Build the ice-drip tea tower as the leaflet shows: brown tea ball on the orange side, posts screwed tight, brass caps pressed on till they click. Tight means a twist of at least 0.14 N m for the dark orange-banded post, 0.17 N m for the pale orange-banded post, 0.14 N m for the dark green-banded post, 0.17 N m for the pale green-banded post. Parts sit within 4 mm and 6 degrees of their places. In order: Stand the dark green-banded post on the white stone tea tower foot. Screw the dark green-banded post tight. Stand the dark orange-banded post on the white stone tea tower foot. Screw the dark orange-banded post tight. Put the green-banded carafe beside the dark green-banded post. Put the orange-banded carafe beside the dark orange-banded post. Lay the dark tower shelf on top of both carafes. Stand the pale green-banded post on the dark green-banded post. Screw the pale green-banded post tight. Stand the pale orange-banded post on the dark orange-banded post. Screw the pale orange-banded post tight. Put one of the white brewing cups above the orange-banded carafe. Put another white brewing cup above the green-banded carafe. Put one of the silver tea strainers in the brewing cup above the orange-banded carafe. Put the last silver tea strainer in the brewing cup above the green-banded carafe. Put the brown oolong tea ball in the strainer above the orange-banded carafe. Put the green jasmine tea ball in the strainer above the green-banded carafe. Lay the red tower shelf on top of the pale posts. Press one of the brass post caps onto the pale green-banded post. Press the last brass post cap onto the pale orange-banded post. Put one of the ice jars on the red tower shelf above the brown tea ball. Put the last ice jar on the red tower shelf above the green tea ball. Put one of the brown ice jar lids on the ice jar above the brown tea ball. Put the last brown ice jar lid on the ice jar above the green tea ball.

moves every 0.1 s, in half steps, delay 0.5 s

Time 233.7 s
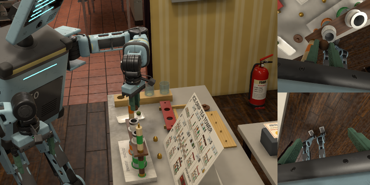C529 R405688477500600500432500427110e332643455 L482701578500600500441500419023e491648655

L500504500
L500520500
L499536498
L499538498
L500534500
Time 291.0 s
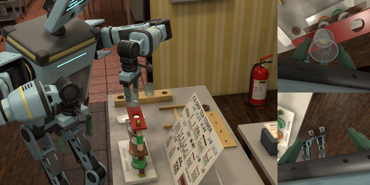C529 R434688502500600500432500427110e361643480 L481685577500600500455500411071e518635646

L500462500501500502500
L502436501
L509420510500500500507
L527424536500496500500
L545444566500492500500
L558476588500488500500e509498599
L557506594500488500500e506512610
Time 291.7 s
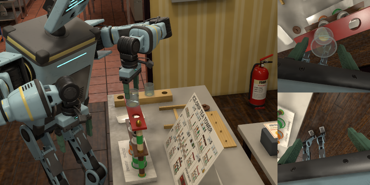C529 R434688502500600500432500427110e361643480 L481677577500600500455500411071e517632646

L552524598502488499500
L548530599502488499500
L541538596502488501500
L538542599502488499500
L532548599500488500500
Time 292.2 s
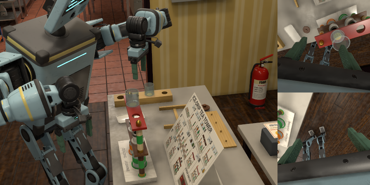C529 R434688502500600500432500427110e361643480 L492665593500600499461499408078e518628661

L527550598500488500500
L523552599502488499500
L517552599502488499500
L511554599502488499500
L507556600500488500500
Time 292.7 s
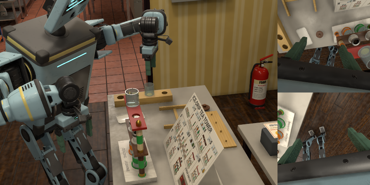C529 R434688502500600500432500427110e361643480 L505676622500600499473499404078e513640698

L503558599500490500500
L500558598502490499500e410514571
L495558595502488499500e404516564
L491560594500488500500
L485560595500490500500
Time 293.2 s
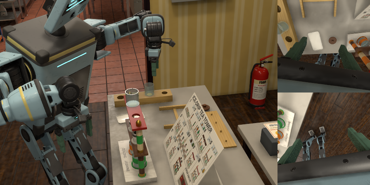C529 R434688502500600500432500427110e361643480 L510691650500600499484499401078e493647726

L483560594502490499500
L480562593502490499500e406500528
L478562591500490500500
L477560583500490500500
L478554569502492499500
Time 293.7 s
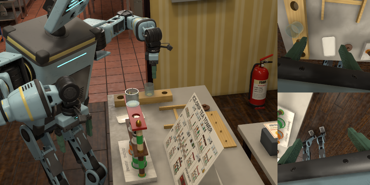C529 R434688502500600500432500427110e361643480 L508708677499600499494499400078e466650742

L484542546e466500503
L489530528500498500500
L496516514500498500500
hold
hold
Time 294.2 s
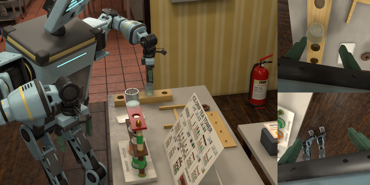C529 R434688502500600500432500427110e361643480 L502725700499600500504500400078e445648747

hold
L503518495
L506538492
L505550495e526514497
L501552498
L500544500
